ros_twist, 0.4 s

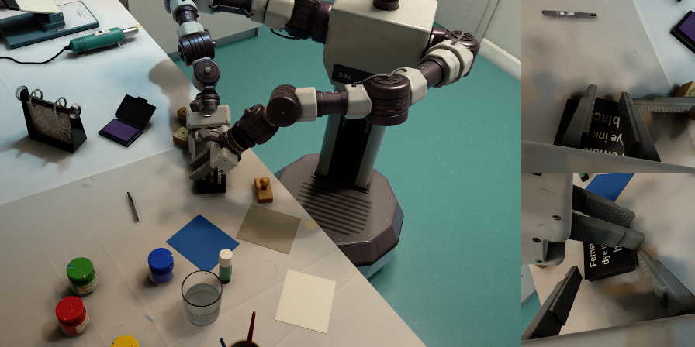R 501 -302 781, 73 38 -57, 38 -92 -14, 82. L 559 -330 785, 26 -64 -73, -92 -39 0, 31. Camera 1373 65 1755, -66 -18 -73, -33 94 7

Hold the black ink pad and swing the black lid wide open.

right_twist: {linear: {x: 0.000, y: 0.000, z: 0.000}, angular: {x: 0.00, y: 0.00, z: 0.00}}
right_gripper: {position: 0.062}
left_twist: {linear: {x: -0.002, y: 0.000, z: -0.001}, angular: {x: 0.00, y: 0.00, z: 0.00}}
left_gripper: {position: 0.021}
